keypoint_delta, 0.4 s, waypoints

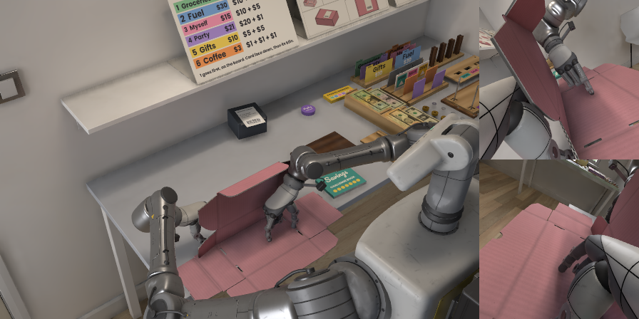R 94 1180 1091, 8 99 -14, -87 1 -49, 51, tips 11 5 133, 19 97 135, 7 47 73, -11 44 65. L -106 1141 1053, 37 93 8, -73 34 -60, 31, tips 13 -17 134, 16 -82 135, 7 -47 80, -11 -43 72. Base. Camera 1198, -2 63 77, 100 3 0

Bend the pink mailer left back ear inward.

R502515503498499495505499500t500502501i498498501m500500504r500500503 L513499503492499489492507478t501497500i502499500m500501500r500500500 B500500500
